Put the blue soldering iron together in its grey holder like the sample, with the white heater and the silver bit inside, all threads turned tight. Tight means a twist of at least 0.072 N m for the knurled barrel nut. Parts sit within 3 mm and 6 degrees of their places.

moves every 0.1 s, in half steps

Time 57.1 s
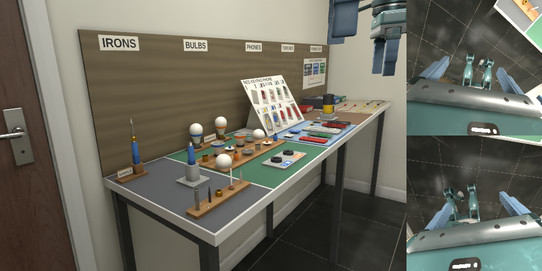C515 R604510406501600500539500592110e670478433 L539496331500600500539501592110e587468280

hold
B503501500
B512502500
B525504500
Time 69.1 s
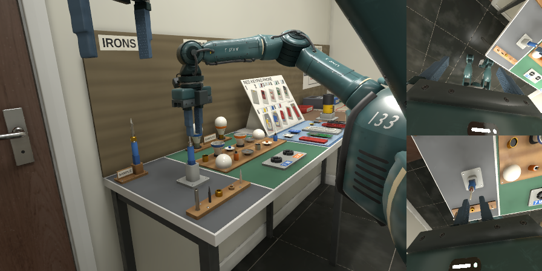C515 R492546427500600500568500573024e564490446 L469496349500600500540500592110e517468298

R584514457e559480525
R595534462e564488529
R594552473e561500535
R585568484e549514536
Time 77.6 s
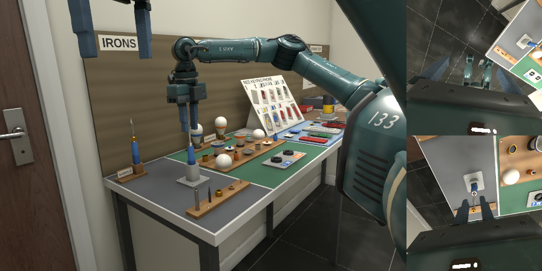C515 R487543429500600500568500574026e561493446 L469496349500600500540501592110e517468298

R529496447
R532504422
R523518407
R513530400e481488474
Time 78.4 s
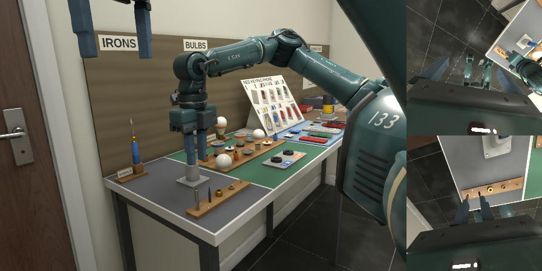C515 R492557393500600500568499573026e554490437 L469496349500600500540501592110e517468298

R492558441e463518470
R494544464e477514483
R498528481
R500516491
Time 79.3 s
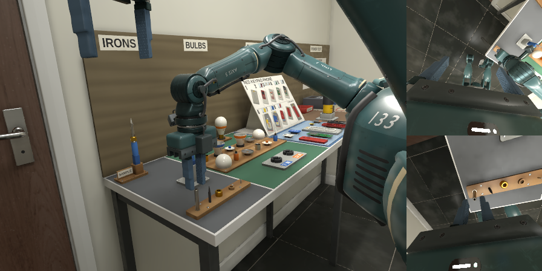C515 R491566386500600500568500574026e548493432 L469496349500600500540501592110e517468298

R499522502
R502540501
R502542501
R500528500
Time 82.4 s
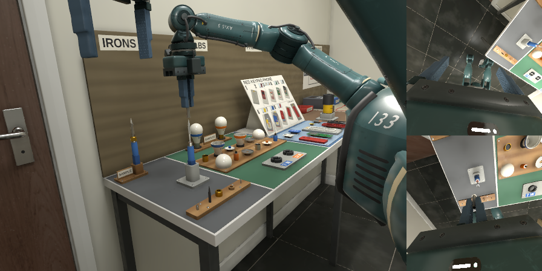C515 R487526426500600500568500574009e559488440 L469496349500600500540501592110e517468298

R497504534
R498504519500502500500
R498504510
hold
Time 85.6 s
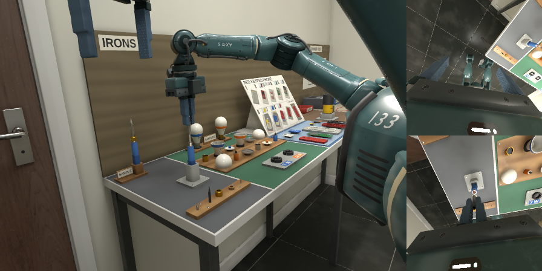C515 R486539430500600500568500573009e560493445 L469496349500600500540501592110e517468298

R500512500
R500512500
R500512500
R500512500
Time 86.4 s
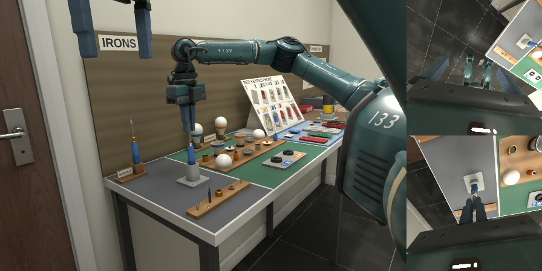C515 R486544430500600500568500573009e560495447 L469496349500600500540501592110e517468298

R500508500
R500506500
hold
R500500500
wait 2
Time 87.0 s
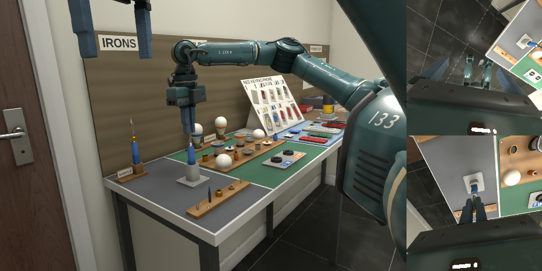C515 R486545430500600500568500573009e560495447 L469496349500600500540501592110e517468298

hold
hold
hold
R500500500500500500522
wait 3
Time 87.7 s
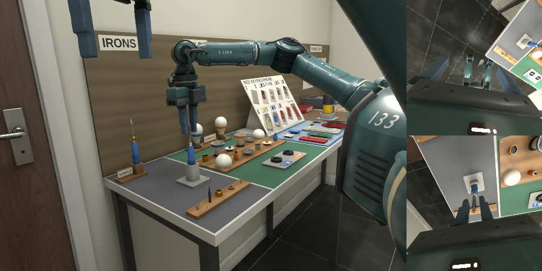C515 R486545430500600500568500573028e560495447 L469496349500600500540501592110e517468298

hold
hold
R507498494
R521494479
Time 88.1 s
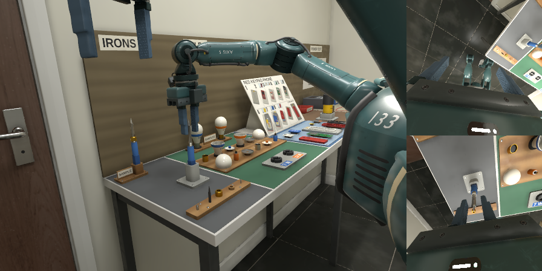C515 R487545429500600500568500573031e560495447 L469496349500600500540501592110e517468298

R537496458
R552510436
R556530422
R549552422e512494503
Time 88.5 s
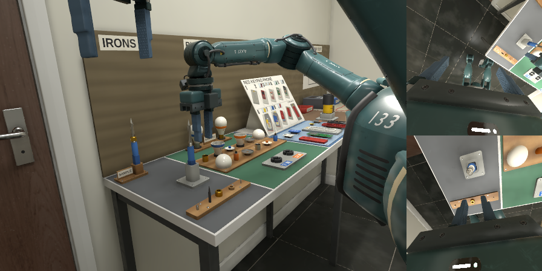C515 R498549415500600500568500573031e565493449 L469496349500600500540500592110e517468298

R541568426
R531580437
R523578451
R512562468
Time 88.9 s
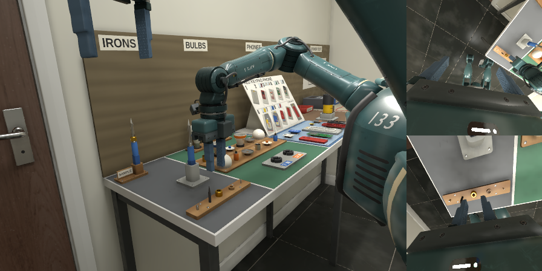C515 R504563404500600500568500573031e563494449 L469496349500600500540500592110e517468298

R506538483
R503522493
R503512497
hold
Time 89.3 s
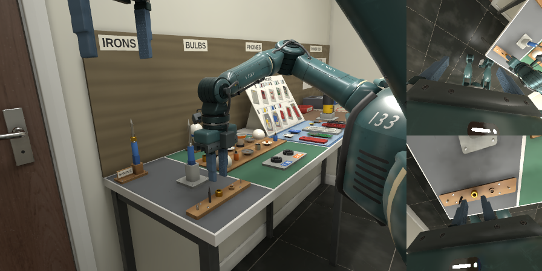C515 R505569402501600500568500573031e561496449 L469496349500600500540501592110e517468298

hold
hold
R499518502e496500498
R499538502
R500548500
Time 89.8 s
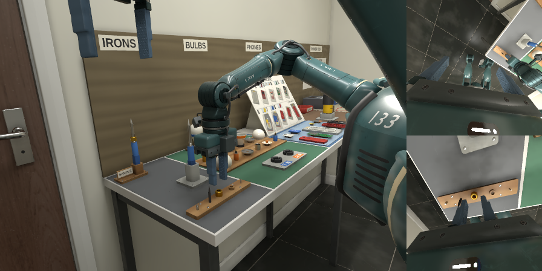C515 R505573402501600500568500573031e560497449 L469496349500600500540501592110e517467298

R500548500
R498536499
R498522499
R500510500
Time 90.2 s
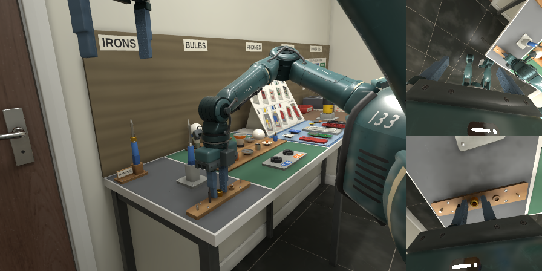C515 R505580402501600500568500573031e558500449 L469496349500600500540501592110e517467298

hold
hold
R500500500500500500470
hold
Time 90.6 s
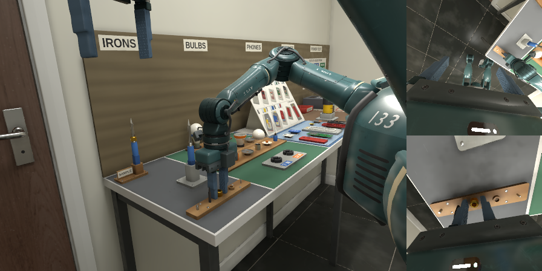C515 R505581402501600500568500573025e558501449 L469496349500600500540501592110e517467298

hold
hold
hold
hold
R500480500
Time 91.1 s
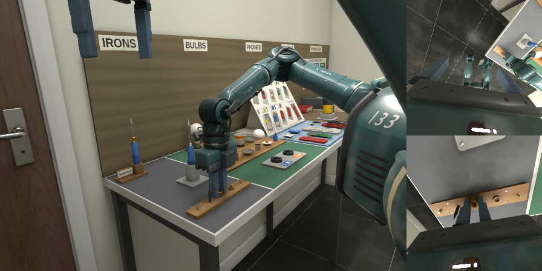C515 R505581402501600500568500573018e558501449 L469496349500600500540501592110e517467298

R499458502
R498432504e519472498
R497412507e522464495
R491400514e525464494
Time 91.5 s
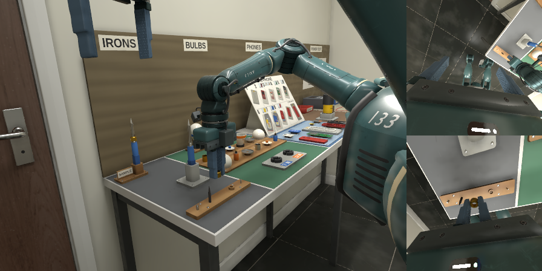C515 R504565403500600500568500573018e562495449 L469496349500600500540501592110e517467298

R486398520e520470494
R482404529e517476492
R476406537e510478492
R469412547e502484490
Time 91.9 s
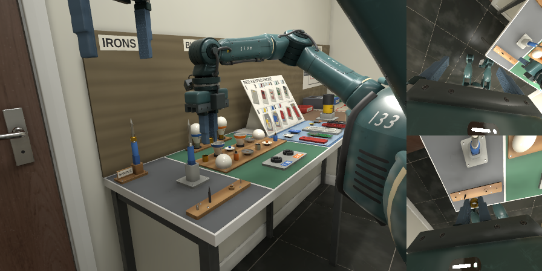C515 R500547409500600499568500573018e565490447 L469496349500600499540501592110e517468298

R462422558e495490487
R456442568e486498487
R453460573e478506485
R459480565e476510489
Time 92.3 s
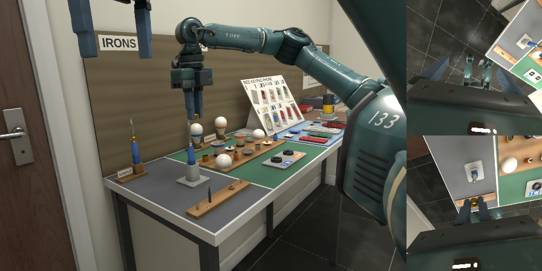C515 R490533424501600499568500573018e563489445 L469496349500600500540501592110e517467298

R468496549e481512493
R479504530
R487506518
R494504508
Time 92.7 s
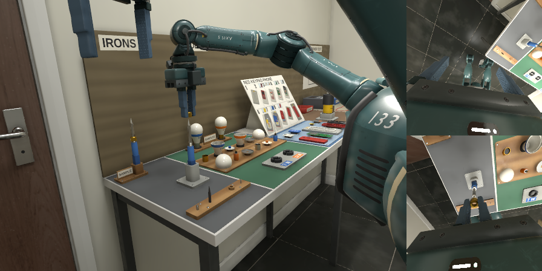C515 R487533430500600500568500573018e560491444 L469496349500600500540501592110e517468298

R497502503
R499500502
hold
R500500500
hold
R500502500
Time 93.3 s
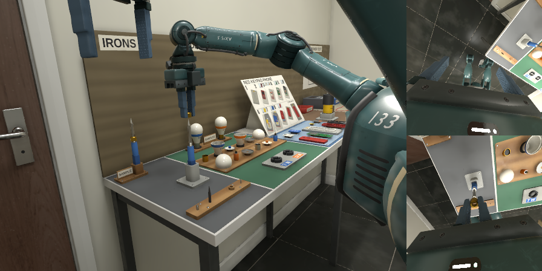C515 R486534430500600500568500573018e559491444 L469496349500600500540501592110e517468298

R500510500
R501518498
R499522497
R500522500
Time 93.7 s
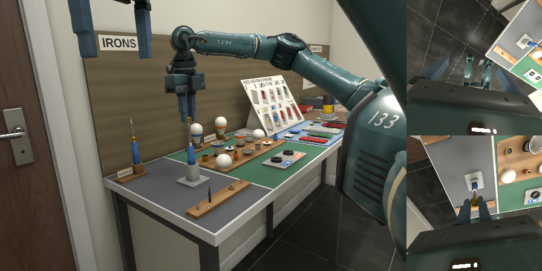C515 R486537430500600500568500573018e559493445 L469496349500600500540501592110e517468298

R500520500
R500516500
R500510500
hold
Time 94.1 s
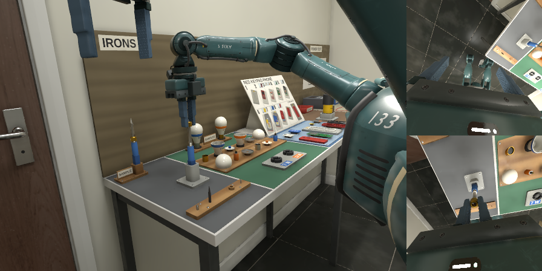C515 R486540430500600500568500573018e560494446 L469496349500600500540500592110e517468298

hold
R500500500
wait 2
R500502500
R500504500
R500504500
R500504500
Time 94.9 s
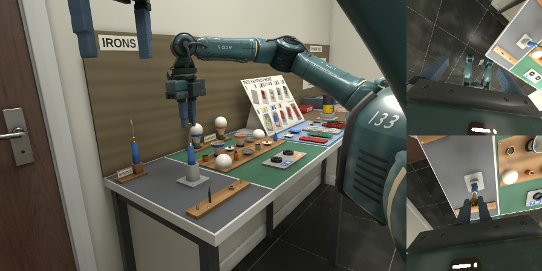C515 R486541430500600500568500573018e560494446 L469496349500600500540501592110e517468298

hold
R500502500
R500502500
R500504500
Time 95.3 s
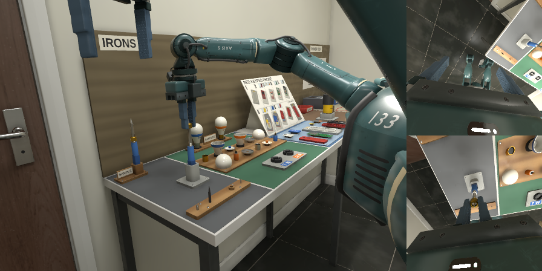C515 R486541430500600500568500573018e560494446 L469496349500600500540501592110e517468298

R500506500
R500508500
R500510500
R500512500
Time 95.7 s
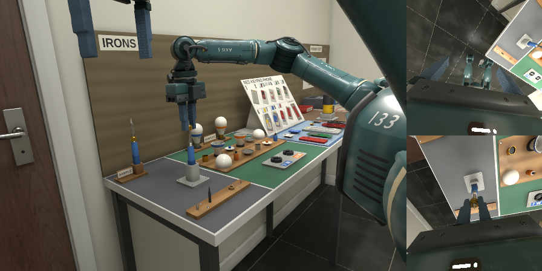C515 R486543430500600500568500573018e560495447 L469496349500600500540501592110e517468298

R500512500
R500512500
R500512500
R500512500
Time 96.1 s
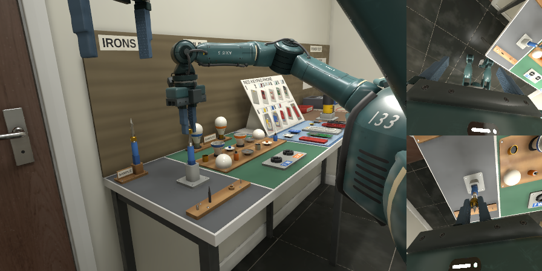C515 R486546430500600500568500573018e560496447 L469496349500600500540501592110e517468298

R500512500
R500512500
R500512500
R500512500
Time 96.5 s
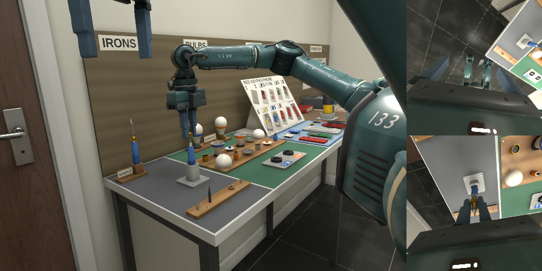C515 R486548430500600500568500573018e559497448 L469496349500600500540501592110e517468298

R500512500
R500510500
R500510500
R500512500e500498500
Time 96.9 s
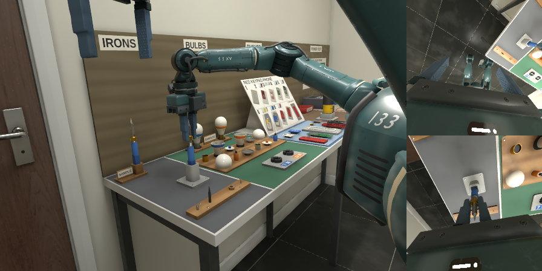C515 R486550430500600500568500573018e559498449 L469496349500600500540501592110e517468298

R500514500e500498500
R500510500
R500508500
R500500500
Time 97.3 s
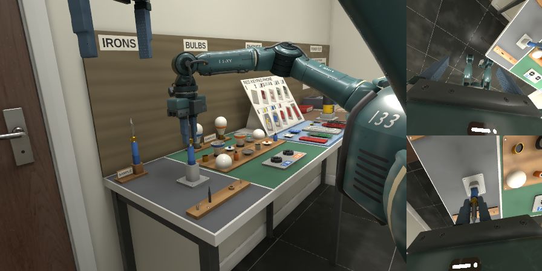C515 R486553430500600500568500573018e559498449 L469496349500600500540501592110e517467298

hold
hold
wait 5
R500500500
R500504500
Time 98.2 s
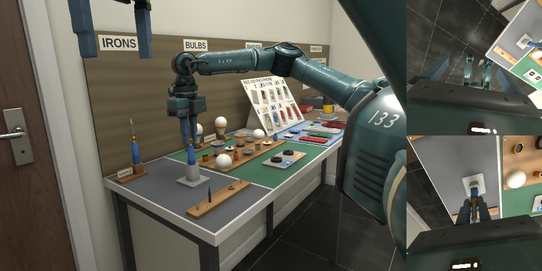C515 R486552430500600500568500573018e559498449 L469496349500600500540501592110e517467298

hold
R500504500
hold
R500500500
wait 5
R500500500500542500500
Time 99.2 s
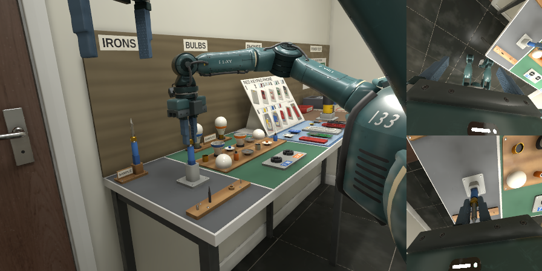C515 R486553430500600500568500573018e559498449 L469496349500600500540501592110e517467298

R500502500500584500500
R500502500500604500500
R500502500500606500500e501480487
R500502500498604499500
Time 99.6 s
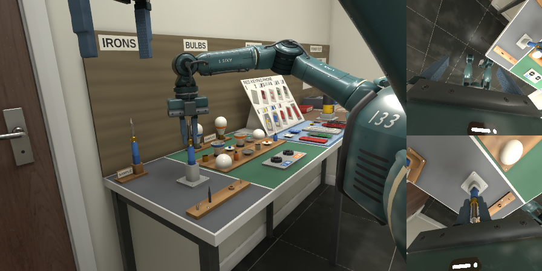C515 R486553430500600500599500514018e560495447 L469496349500600500540501592110e517467298

R501502498498606499500
R501502498500604500500
R500502500500604500500
R500502500500606500500e499496497
